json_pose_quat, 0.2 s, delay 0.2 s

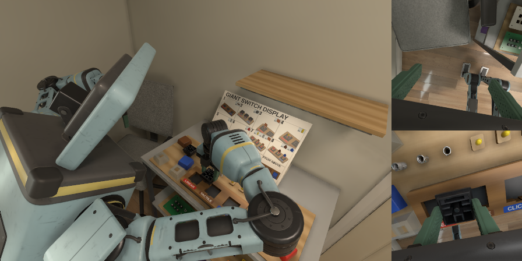R 459 -222 93, 1 -1 -100, -4 -100 1, 49. L 383 309 122, 0 0 -100, 0 -100 0, 110. Base. Camera 58 -479 658, 61 52 -60, 67 -74 5
{"right": {"position": [0.459, -0.222, 0.093], "rotation": [0.007, 1.000, -0.021, 0.004], "gripper": 0.049}, "left": {"position": [0.383, 0.309, 0.122], "rotation": [0.000, -1.000, -0.001, 0.000], "gripper": 0.110}, "base": [0.000, 0.000, 0.000]}

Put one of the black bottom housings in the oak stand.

{"right": {"position": [0.443, -0.172, 0.069], "rotation": [0.002, 1.000, 0.000, 0.002], "gripper": 0.045}}
